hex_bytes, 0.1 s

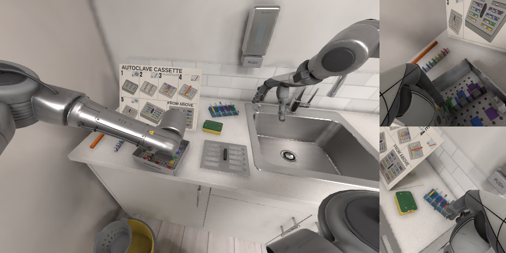R 275 280 425, 0 100 0, -31 0 95, 104, tips 9 -10 133, 25 112 135, 6 113 135, -11 113 131. L -151 472 390, -3 100 5, 92 5 -38, 0, tips 17 -42 133, 17 -63 135, 7 -49 67, -11 -47 60. Base. Head -18 41. Camera 492, 0 65 76, 100 0 0

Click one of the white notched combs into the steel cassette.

7FF8088038008008000008008008008008008008008008008008008008027FA7CE800800800FFF800800800800800800800800800800800800800800800800800
